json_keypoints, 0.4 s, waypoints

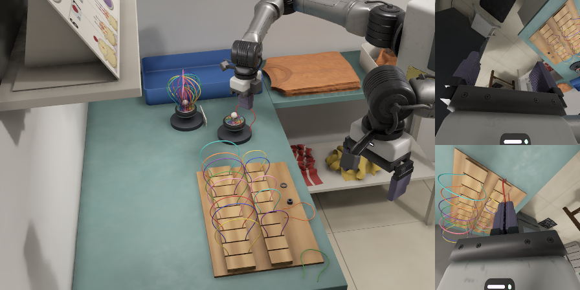R 378 -455 1052, 0 0 -100, -97 -24 0, 1. L 620 213 1328, 0 0 -100, 0 -100 0, 94. Base. Camera 1278 666 1976, -46 -65 -60, -80 59 -3
{"right": {"points": [377.8, -455.7, 1172.2, 388.2, -452.9, 1052.2, 367.4, -458.1, 1052.2]}, "left": {"points": [619.8, 212.6, 1447.5, 619.9, 155.5, 1327.5, 619.8, 269.5, 1327.5]}, "base": [0.0, 0.0, 0.000]}

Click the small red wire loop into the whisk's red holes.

{"right": {"points": [350.9, -514.6, 1161.6, 361.0, -515.6, 1041.6, 340.6, -514.4, 1041.7]}}
